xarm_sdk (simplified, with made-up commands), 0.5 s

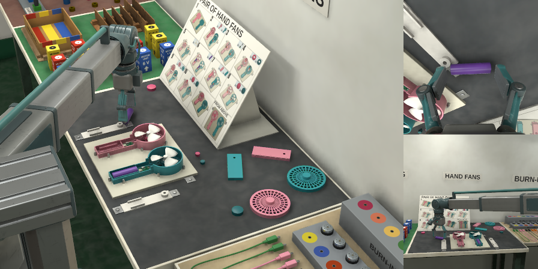R 722 -504 28, -4 3 -100, 83 -56 -5, 75. Camera -844 -40 1084, 75 -33 -58, -41 -91 -1
arm.set_servo_cartesian([722.0, -503.8, 28.1, -177.0, 0.0, 56.1])
arm.set_gripper_position(667)

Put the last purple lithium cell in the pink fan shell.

arm.set_servo_cartesian([722.0, -503.8, 25.1, -177.0, 0.0, 56.0])
arm.set_gripper_position(499)
